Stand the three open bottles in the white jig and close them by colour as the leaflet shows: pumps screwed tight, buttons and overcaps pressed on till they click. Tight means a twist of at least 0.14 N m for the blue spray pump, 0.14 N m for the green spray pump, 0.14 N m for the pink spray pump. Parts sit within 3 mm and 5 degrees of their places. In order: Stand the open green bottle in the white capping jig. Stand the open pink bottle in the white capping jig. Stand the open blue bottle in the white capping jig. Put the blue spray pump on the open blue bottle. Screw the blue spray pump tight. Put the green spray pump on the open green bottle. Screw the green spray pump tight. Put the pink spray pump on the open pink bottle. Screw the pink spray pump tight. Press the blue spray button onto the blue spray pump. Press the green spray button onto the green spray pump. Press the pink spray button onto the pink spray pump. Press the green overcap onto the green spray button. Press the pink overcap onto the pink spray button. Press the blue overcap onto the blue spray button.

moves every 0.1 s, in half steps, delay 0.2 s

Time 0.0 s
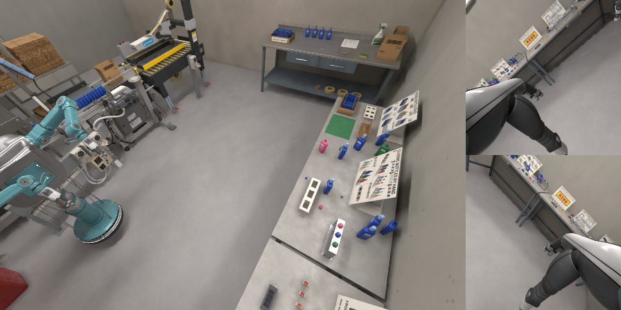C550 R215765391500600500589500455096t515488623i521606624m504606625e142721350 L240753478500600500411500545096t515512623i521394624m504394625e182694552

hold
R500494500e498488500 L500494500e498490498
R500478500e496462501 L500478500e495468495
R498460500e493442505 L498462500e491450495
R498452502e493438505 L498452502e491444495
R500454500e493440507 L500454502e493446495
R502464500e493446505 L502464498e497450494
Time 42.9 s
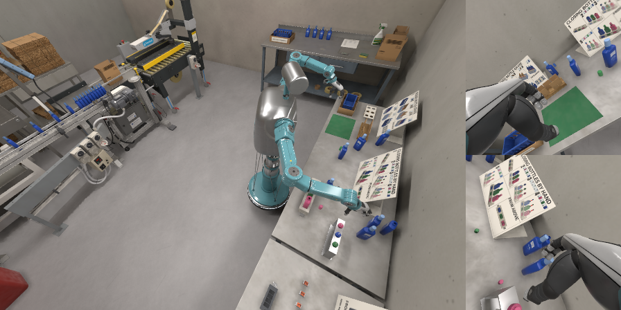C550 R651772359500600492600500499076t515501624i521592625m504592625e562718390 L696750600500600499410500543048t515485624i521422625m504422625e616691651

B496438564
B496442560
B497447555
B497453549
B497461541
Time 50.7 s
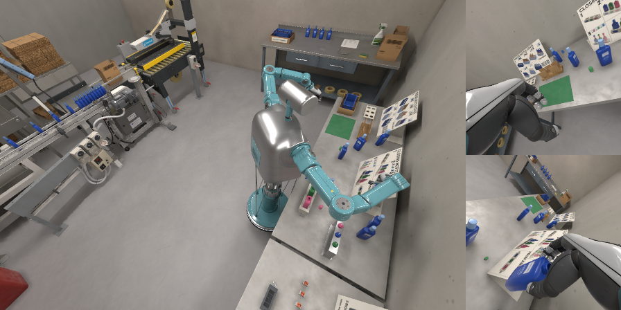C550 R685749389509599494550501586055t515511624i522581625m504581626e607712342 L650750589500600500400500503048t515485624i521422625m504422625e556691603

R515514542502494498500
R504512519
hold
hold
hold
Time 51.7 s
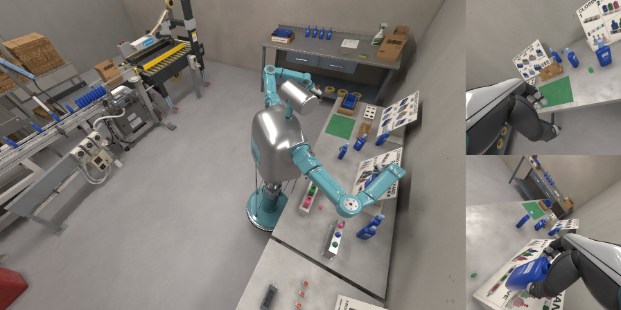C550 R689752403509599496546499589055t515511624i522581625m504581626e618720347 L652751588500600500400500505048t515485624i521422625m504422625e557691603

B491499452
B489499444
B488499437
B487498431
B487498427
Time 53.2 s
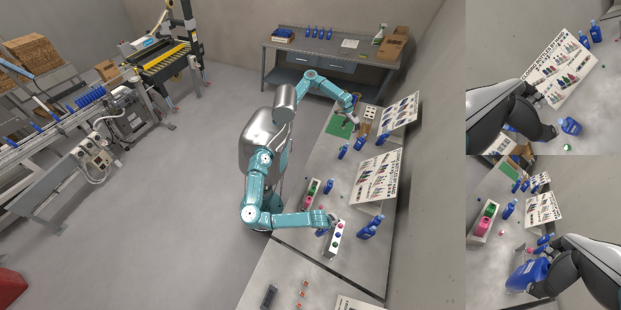C550 R596752335504599490593500538055t515511624i522581625m504581626e507720338 L688750500500600500427500568048t515485624i521422625m504422625e625691574

B498500485
hold
hold
hold
hold
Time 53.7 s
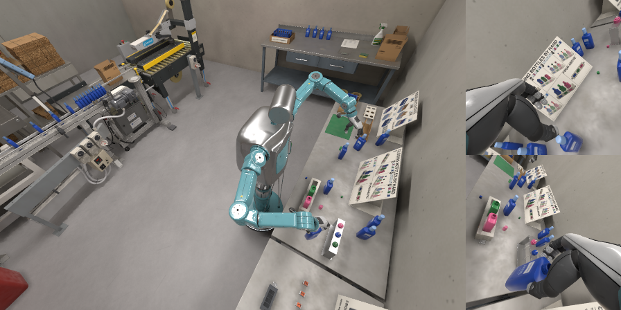C550 R585753333503599490595500531055t515511624i522581625m504581626e494720343 L688750491500600500432500573048t515485624i521422625m504422625e632691568

hold
hold
hold
R506498517500496500500
R515498538500492500500
R528498566500488500500
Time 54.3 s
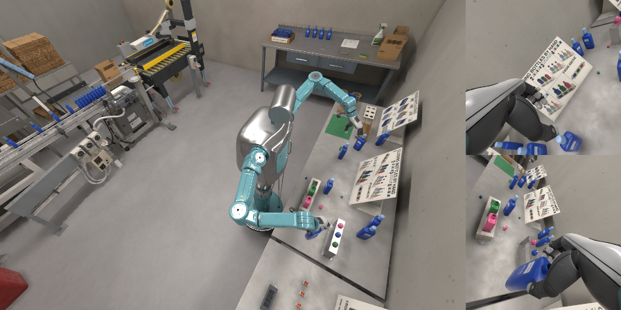C550 R585752333503599490595500531055t515511624i522581625m504581626e494720343 L688750491500600500432500573048t515485624i521422625m504422625e632691568

R537500588500484500500
R541500600500480500500
R541498602500478500500
R541498602502478500500
R543500604502480500500
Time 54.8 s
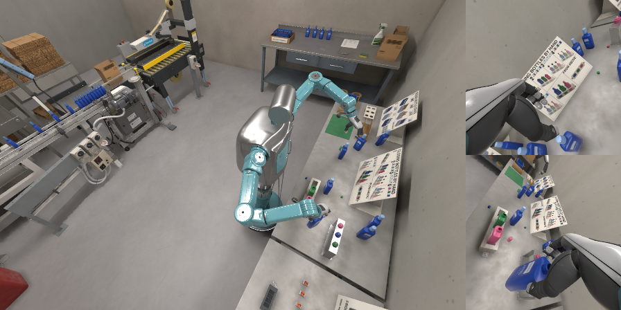C550 R593753351504599490590500543055t515511624i522581625m504581626e501724341 L688750491500600500432500573048t515485624i521422625m504422625e632691568

R543498604500480498500
R541498604500480498500e580514504
R541498602500480498500
R543498602500480500500
R543500604500478500500
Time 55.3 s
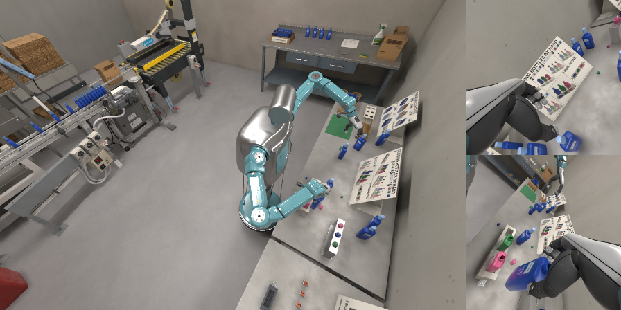C550 R604752379506599492581500559055t515511624i522581625m504581626e521730341 L688750491500600500432500573048t515485624i521422625m504422625e632691568

R543500604500478498500
R541506602500480498500
R541512600500480498500
R540526598500480498500
R538540594500482498500
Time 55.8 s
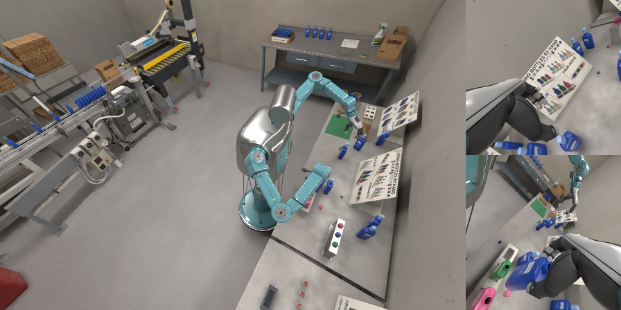C550 R615753406508599492568500573055t515511624i522581625m504581626e546733348 L688750491500600500432500573048t515485624i521422625m504422625e632691568

R532560583500484500500
R527576568500486500500
R518590547500490498500
R511596528
R504580513
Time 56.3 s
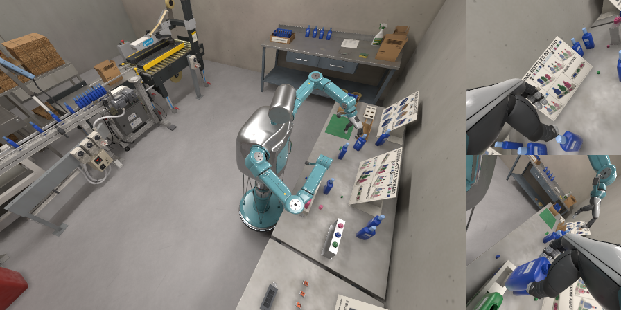C550 R624766429509599493556500583055t515511624i522581625m504581626e562740361 L688750491500600500432500573048t515485624i521422625m504422625e632691568

R502554502
R500526500
R498510498
hold
R500498500500498500500
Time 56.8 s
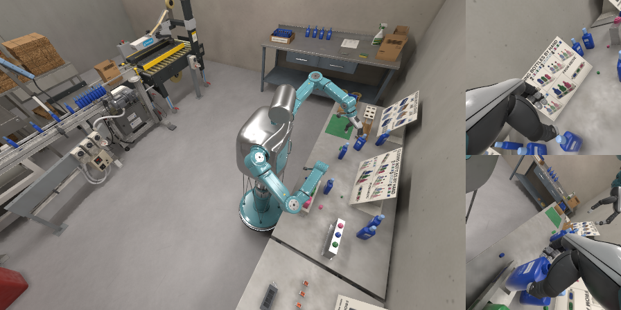C550 R626783433510599494554500584055t515511624i522581625m504581626e560749365 L688750491500600500432500573048t515485624i521422625m504422625e632691568

hold
R500498500
R500500500
R500506500500504500500
R500512500500506498500
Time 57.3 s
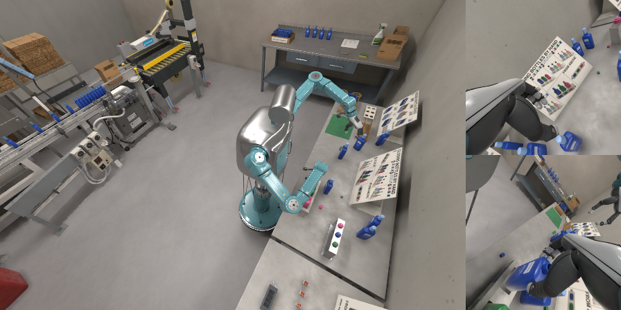C550 R626784433510599494553500585055t515511624i522581625m504581626e560749365 L688750491500600500432500573048t515485624i521422625m504422625e632691568

R500518500500506498500
R500520500498506498500
R498522500
R498526500
R500538500e492510501
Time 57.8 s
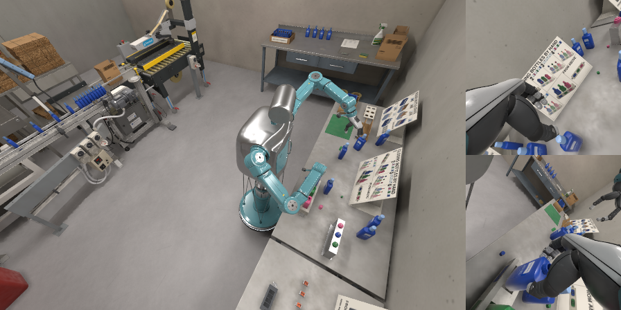C550 R626788433511599493557499582055t515511624i522581625m504581626e559752365 L688750491500600500432500573048t515485624i521422625m504422625e632691568

R500548500
R500540500
R500526500
R500512502
hold
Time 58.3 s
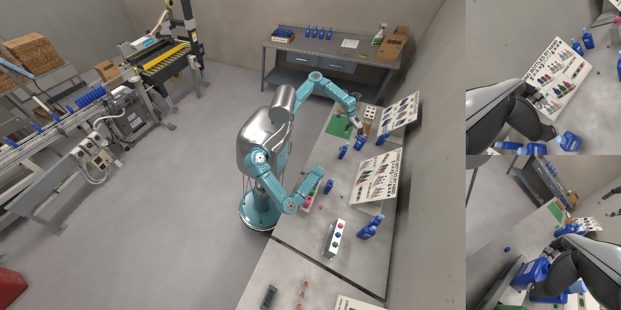C550 R626797433511599493557499582055t515511624i522581625m504581626e557755366 L688750491500600500432500573048t515485624i521422625m504422625e632691568

R500500500
hold
Rt502514499i499491499m500494499
Rt501505500i500497500m500498500
Rt500499500i500501500m500501500
Rt500499500i500501500m500501500
Rt500499500i500502500m500502500
Rt500498500i500502500m500502500
Rt500495500i500506500m500506500
hold
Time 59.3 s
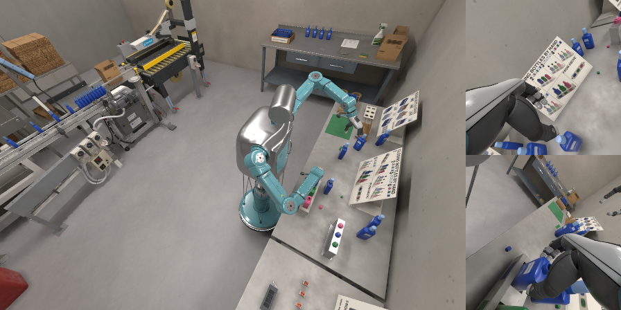C550 R626798433511599493557499582059t514509624i522583625m504583626e556756367 L688750491500600500432500573048t515485624i521422625m504422625e632691568

Rt501498500
hold
hold
hold
R500482500
R500458500
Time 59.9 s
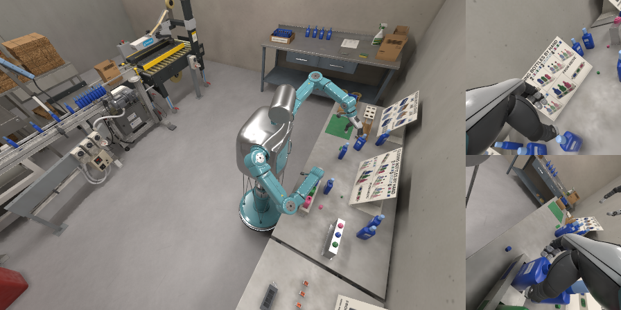C550 R626798433511599493557499582069t515505624i522588625m504589626e556756367 L688750491500600500432500573048t515485624i521422625m504422625e632691568

R501428494502506500500
R500408484504514501500
R500414452504524503500
R500434419506532503500
R501458399506534503500
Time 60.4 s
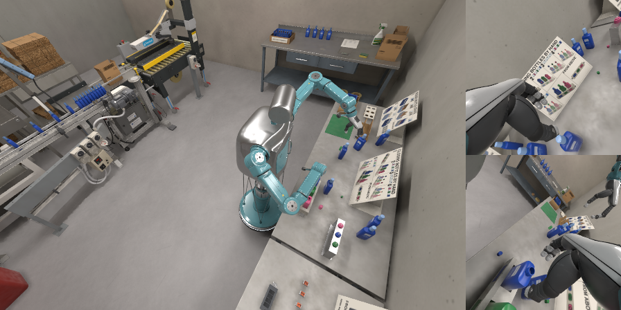C550 R626782430511599494563498578069t515505624i522588625m504589626e558750364 L688750491500600500432500573048t515485624i521422625m504422625e632691568

R502474391506532503500
R503486387506530503500
R503492387504530503500
R503498387504530503500
R503500385504528503500
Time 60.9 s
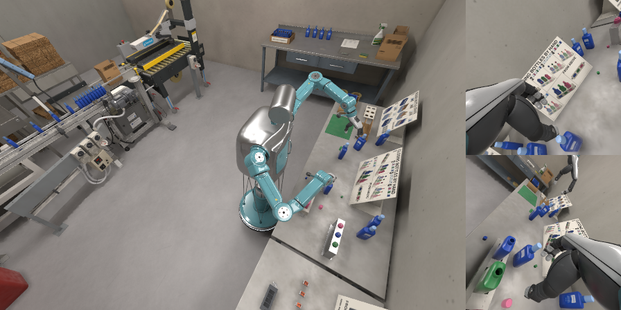C550 R626774403507600496583496556069t515505624i522588625m504589626e547744353 L688750491500600500432500573048t515485624i521422625m504422625e632691568

R501502385502528502500
R501502385502528502500
R503502387502528502500
R503502387502528502500
R503506387502530502500e483484490
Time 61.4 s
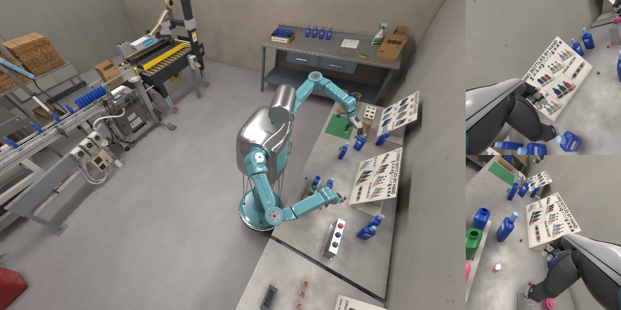C550 R627774376504600498594497535069t515505624i522588625m504589626e536741347 L688750491500600500432500573048t515485624i521422625m504422625e632691568

R503512387504532503500
R502524391504532503500
R501534403502532502500
R500542439500522502500
R501542476498512502500
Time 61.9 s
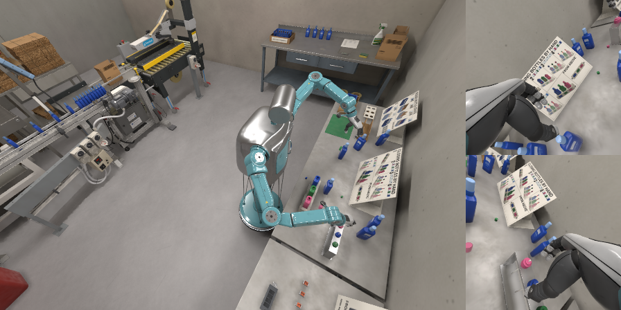C550 R628776346501600501600499508069t515505624i522588625m504589626e532738345 L688750491500600500432500573048t515485624i521422625m504422625e632691568

R501528496
hold
R500500502500500500500
R500500500
hold
R502502500t500503500i500497500m500497500
